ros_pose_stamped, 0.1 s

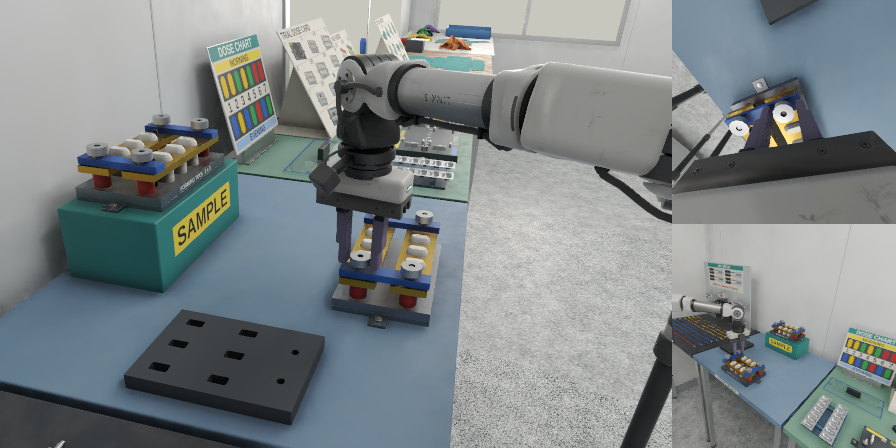R 653 58 80, 0 1 -100, 97 -24 0, 33. Base. Camera 596 683 429, 13 -89 -44, -99 -16 4
pose: {position: {x: 0.6533, y: 0.0582, z: 0.0804}, orientation: {x: -0.787, y: -0.617, z: -0.001, w: 0.004}}
gripper: {position: 0.0333}
base: {forward: 0.0000, left: 0.0000, turn_left: 0.000}

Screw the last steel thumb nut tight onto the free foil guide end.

pose: {position: {x: 0.6531, y: 0.0580, z: 0.0805}, orientation: {x: -0.613, y: -0.790, z: -0.001, w: 0.005}}
base: {forward: 0.0001, left: 0.0000, turn_left: 0.000}
